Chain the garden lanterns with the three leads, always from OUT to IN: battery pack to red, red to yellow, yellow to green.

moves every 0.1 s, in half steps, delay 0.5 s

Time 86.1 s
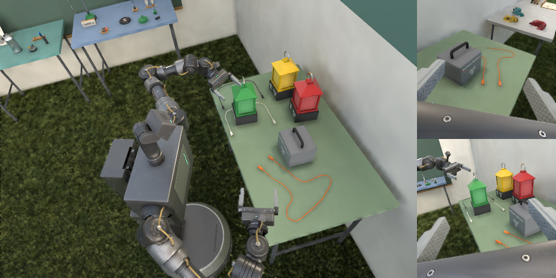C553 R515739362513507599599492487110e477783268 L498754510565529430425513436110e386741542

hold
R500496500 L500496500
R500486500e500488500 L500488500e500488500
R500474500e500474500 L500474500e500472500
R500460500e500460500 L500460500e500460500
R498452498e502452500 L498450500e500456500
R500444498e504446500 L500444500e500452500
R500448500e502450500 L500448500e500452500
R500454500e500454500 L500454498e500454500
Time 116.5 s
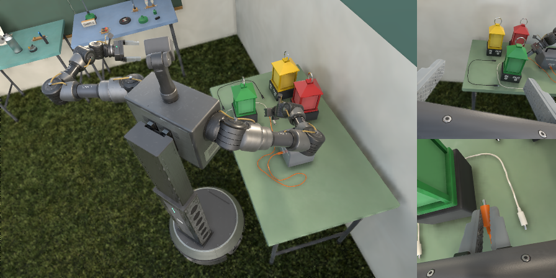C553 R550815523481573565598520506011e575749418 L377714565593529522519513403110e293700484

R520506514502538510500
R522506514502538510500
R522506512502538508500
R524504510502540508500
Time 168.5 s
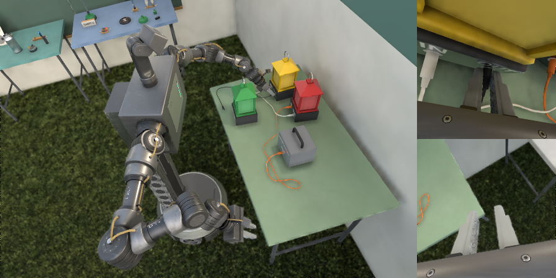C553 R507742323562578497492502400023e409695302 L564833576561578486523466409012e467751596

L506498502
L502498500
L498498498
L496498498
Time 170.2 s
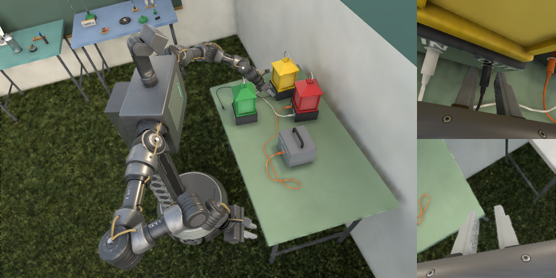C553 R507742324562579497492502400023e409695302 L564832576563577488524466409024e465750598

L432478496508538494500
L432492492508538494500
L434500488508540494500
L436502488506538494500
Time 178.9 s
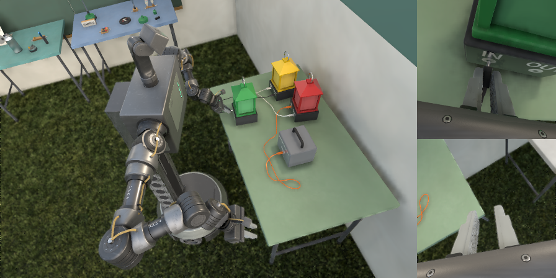C553 R507742324562579497492502400023e409695302 L491833548561579508513500401012e425760602

L520500502
L518500502498500496500
hold
hold
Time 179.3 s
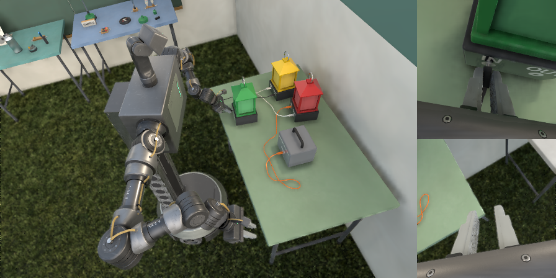C553 R507742324562578497492502400023e409695302 L492833549560580508513501401012e427759602

hold
L514500500
L508498500
L502498498
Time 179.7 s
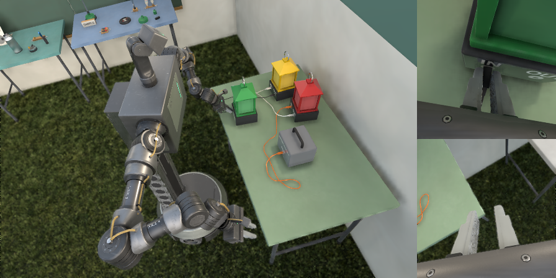C553 R507742324562578497492502400023e409695302 L493833549560580508513500401012e428759603

L496496498
hold
hold
hold
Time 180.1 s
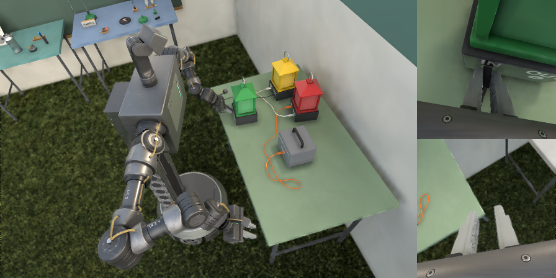C553 R507742324562579497492502400023e409695302 L493833549560580508513500401012e427759603

L496496498500500498512
hold
hold
hold
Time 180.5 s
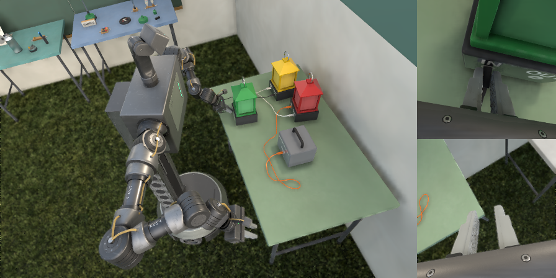C553 R507742324562579497492502400023e409695302 L493833549561579508513500401012e427759602

L498500498
hold
L494492500
L482476498
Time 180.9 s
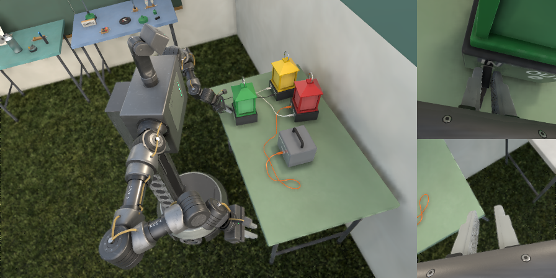C553 R507742324562579497492502400023e409695302 L492832549561579508513500401024e426760602

L472458500498502498500
L470444508496504494500
L480430528492508486540
L496420550488512478540
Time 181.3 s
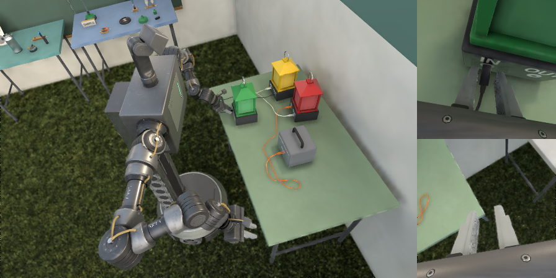C553 R507743324562579497492502400023e409695302 L491831548561579508513500401024e425760602

L506412566484516474540
L510408568480518472536
L508408564480518472500
L506412560480518472500
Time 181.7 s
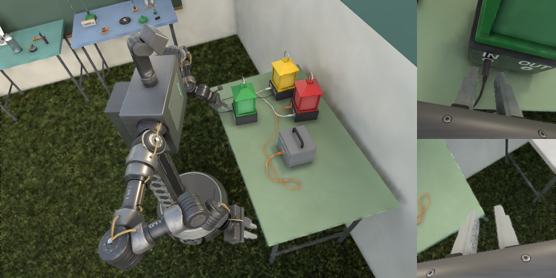C553 R507743323562579497492502400023e409695302 L487822550565576504510496401024e421753607

L504426552484514476500
L504444542488510482500
L504466526494506488500
L502484512
